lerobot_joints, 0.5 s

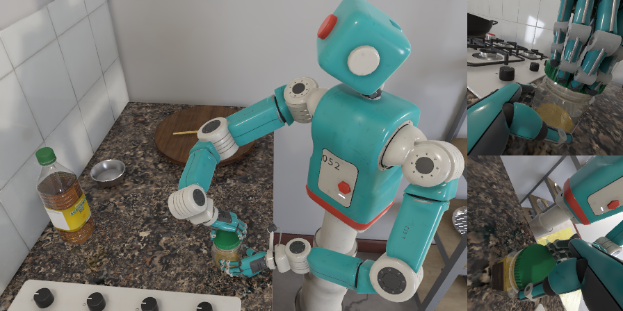R joints 60 36 -68 82 100 -104 -111, 288 -123 95, -2 0 -100, -91 41 2, 59, tips 10 -4 82, 14 64 83, 2 64 83, -9 62 80, -18 58 72. L joints 27 18 -83 88 124 30 -12, 287 -107 34, 13 -92 -37, -99 -13 -3, 58, tips 10 4 82, 14 -64 83, 3 -63 83, -8 -61 81, -18 -59 72. Torso joints 499. Camera 610 297 748, -50 -61 -62, -77 64 -1
{"right_j1.pos": 60.4, "right_j2.pos": 36.0, "right_j3.pos": -67.6, "right_j4.pos": 81.6, "right_j5.pos": 99.6, "right_j6.pos": -104.0, "right_j7.pos": -110.9, "right_grip.pos": 92, "right_thumb_x.pos": 9.5, "right_thumb_y.pos": -4.5, "right_thumb_z.pos": 82.2, "right_index_x.pos": 14.2, "right_index_y.pos": 63.7, "right_index_z.pos": 82.8, "right_middle_x.pos": 2.0, "right_middle_y.pos": 64.4, "right_middle_z.pos": 82.6, "right_ring_x.pos": -8.9, "right_ring_y.pos": 61.5, "right_ring_z.pos": 80.2, "right_little_x.pos": -17.9, "right_little_y.pos": 57.9, "right_little_z.pos": 72.1, "left_j1.pos": 27.5, "left_j2.pos": 18.4, "left_j3.pos": -83.0, "left_j4.pos": 87.5, "left_j5.pos": 124.1, "left_j6.pos": 29.7, "left_j7.pos": -11.6, "left_grip.pos": 92, "left_thumb_x.pos": 10.2, "left_thumb_y.pos": 4.1, "left_thumb_z.pos": 82.2, "left_index_x.pos": 14.1, "left_index_y.pos": -64.3, "left_index_z.pos": 82.7, "left_middle_x.pos": 2.7, "left_middle_y.pos": -63.4, "left_middle_z.pos": 83.0, "left_ring_x.pos": -7.9, "left_ring_y.pos": -61.2, "left_ring_z.pos": 80.5, "left_little_x.pos": -18.5, "left_little_y.pos": -59.1, "left_little_z.pos": 71.9, "t1.pos": 499.1}

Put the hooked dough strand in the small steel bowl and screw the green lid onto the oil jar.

{"right_j1.pos": 60.7, "right_j2.pos": 35.9, "right_j3.pos": -70.1, "right_j4.pos": 80.2, "right_j5.pos": 99.9, "right_j6.pos": -102.0, "right_j7.pos": -112.5, "right_grip.pos": 69, "right_thumb_x.pos": 10.6, "right_thumb_y.pos": 40.6, "right_thumb_z.pos": 76.2, "right_index_x.pos": 12.9, "right_index_y.pos": 37.9, "right_index_z.pos": 80.9, "right_middle_x.pos": 2.9, "right_middle_y.pos": 48.4, "right_middle_z.pos": 80.6, "right_ring_x.pos": -7.8, "right_ring_y.pos": 55.5, "right_ring_z.pos": 80.3, "right_little_x.pos": -17.9, "right_little_y.pos": 57.8, "right_little_z.pos": 72.1, "left_j1.pos": 27.3, "left_j2.pos": 18.3, "left_j3.pos": -82.8, "left_j4.pos": 87.0, "left_j5.pos": 123.5, "left_j6.pos": 29.5, "left_j7.pos": -11.2, "left_grip.pos": 68, "left_thumb_x.pos": 8.4, "left_thumb_y.pos": -38.0, "left_thumb_z.pos": 77.2, "left_index_x.pos": 13.5, "left_index_y.pos": -38.3, "left_index_z.pos": 80.7, "left_middle_x.pos": 3.2, "left_middle_y.pos": -50.0, "left_middle_z.pos": 80.9, "left_ring_x.pos": -8.2, "left_ring_y.pos": -53.7, "left_ring_z.pos": 80.6, "left_little_x.pos": -18.5, "left_little_y.pos": -59.0, "left_little_z.pos": 71.9, "t1.pos": 499.8}
